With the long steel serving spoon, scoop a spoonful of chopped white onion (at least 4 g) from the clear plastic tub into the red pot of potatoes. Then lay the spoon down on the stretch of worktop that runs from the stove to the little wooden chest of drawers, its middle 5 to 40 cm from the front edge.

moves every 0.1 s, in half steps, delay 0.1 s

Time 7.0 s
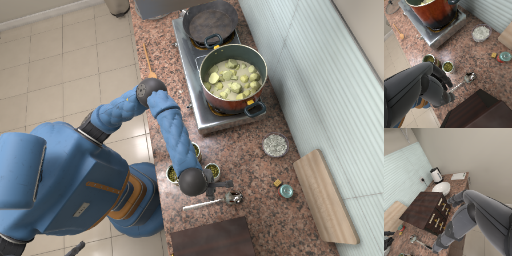C569 R408671217570560540533522408096t517487622i529606624m506607625r482607621e339665156 L491707269516585449512447416014t517468624i525438625m506438624r487459567e449655339

hold
L496496501
hold
L496496501
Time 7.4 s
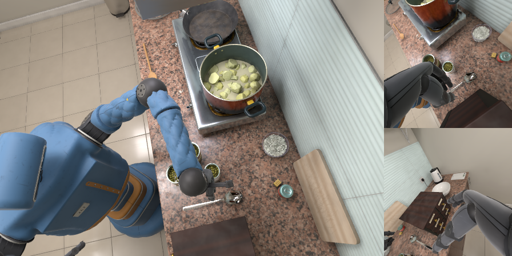C569 R408671217570560540533522408096t517487622i529606624m506607625r482607621e339665156 L491707269516585449512447416014t517468624i525438625m506438624r487459567e449655339

hold
hold
L498508501
L498522501
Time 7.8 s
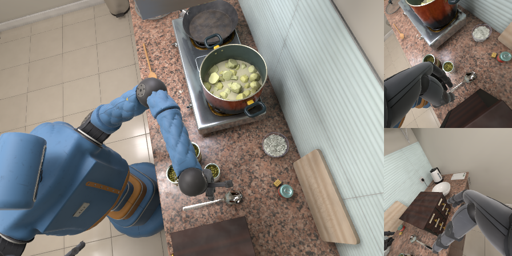C569 R408671217570560540533522408096t517487622i529606624m506607625r482607621e339665156 L490707269516585449512447416014t517468624i525438625m506438624r487459567e449655339

L497544499500498500500
L497564499
L499582498e527546500
L499594498
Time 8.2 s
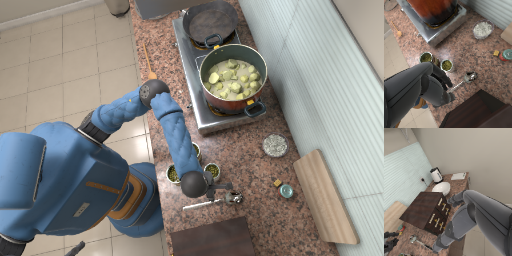C569 R408671217570560540533522408096t517487622i529606624m506607625r482607621e339665156 L491716268517585449513447416014t517468624i525438625m506438624r487459567e451658339

L499600496498498501500
L497600497
L497598497e523554488
L497596499500498500500e523558486
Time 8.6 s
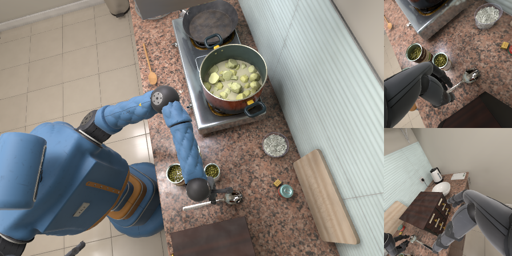C569 R408671217570560540533522408096t517487622i529606624m506607625r482607621e339665156 L491738267517584449514447416014t517468624i525438625m506438624r487459567e456668339

L499586498
L499572498
L497548499500500500500
L496528501
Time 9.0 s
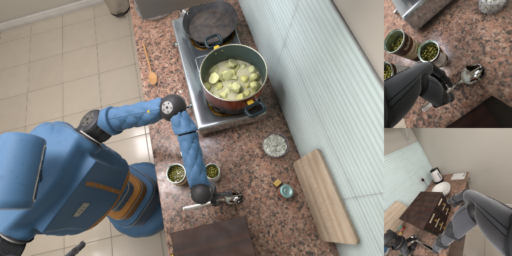C569 R408671217570560540533522408096t517487622i529606624m506607625r482607621e339665156 L491758267517585449514447416014t517468624i525438625m506438624r487459567e460679336

L498512501
hold
hold
hold
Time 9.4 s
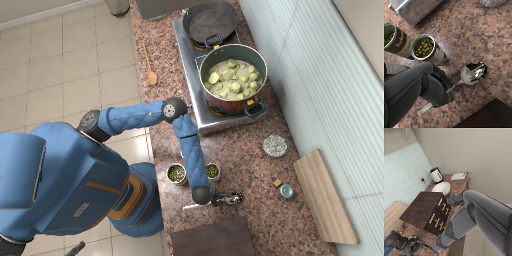C569 R408671217570560540533522408096t517487622i529606624m506607625r482607621e338665156 L491762267517585449515447416014t517468624i525438625m506438624r487459567e460681336

hold
hold
L498494501
hold
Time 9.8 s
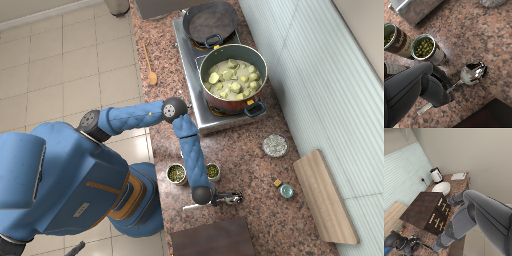C569 R408671217570560540533522408096t517487622i529606624m506607625r482607621e338665156 L491762267517585449515447416014t517468624i525438625m506438624r487459567e460681336

hold
hold
L498500501
L497504503
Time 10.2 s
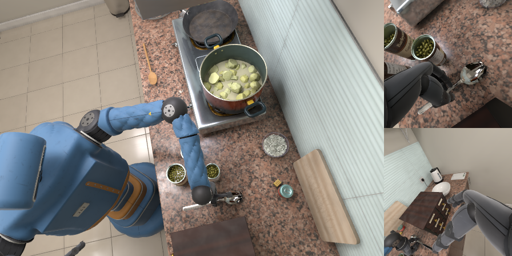C569 R408671217570560540533522408096t517487622i529606624m506607625r482607621e338665156 L491762267517585449515447416014t517468624i525438625m506438624r487459567e460681336

L497506505
L497506505500498500500
L497506505
L497508505
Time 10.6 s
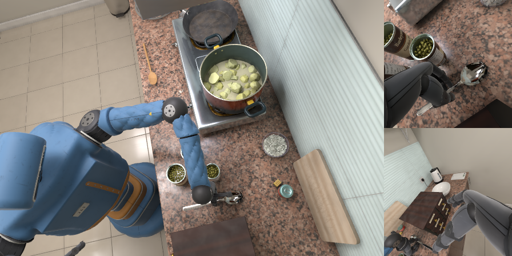C569 R408671217570560540533522408096t517487622i529606624m506607625r482607621e338665156 L491764267517585449515447417014t517468624i525438625m506438624r487459567e461681336

L497508505
L497508505
L497508503
L497508503
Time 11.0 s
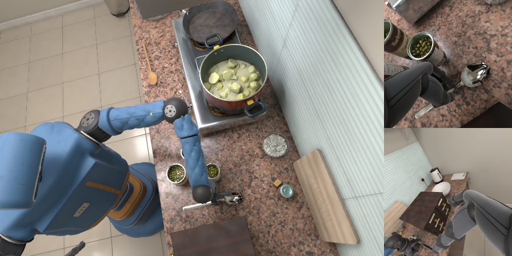C569 R408671217570560540533522408096t517487622i529606624m506607625r482607621e338665156 L491766268517585450515447417014t517468624i525438625m506438624r487459567e461683336

L496506501e506514498
L498504501e503518501
L498504501e503516501
L499502503
